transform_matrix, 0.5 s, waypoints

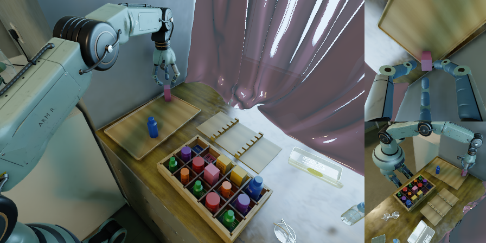R 635 206 115, 3 0 -100, -20 98 -1, 42, tips 0 -29 147, 25 15 147, -25 15 147. Base. Camera 102 -340 573, 55 48 -68, 64 -77 -3
matrix: -0.980 -0.199 0.025 0.635 -0.199 0.980 -0.001 0.206 -0.025 -0.006 -1.000 0.115; gripper: 0.042; thumb: 0.000 -0.029 0.147; index: 0.025 0.015 0.147; middle: -0.025 0.015 0.147
base: 0.000 0.000 0.000

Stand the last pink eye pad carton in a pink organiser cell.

matrix: -0.973 -0.229 0.030 0.639 -0.229 0.973 0.003 0.215 -0.030 -0.004 -1.000 0.105
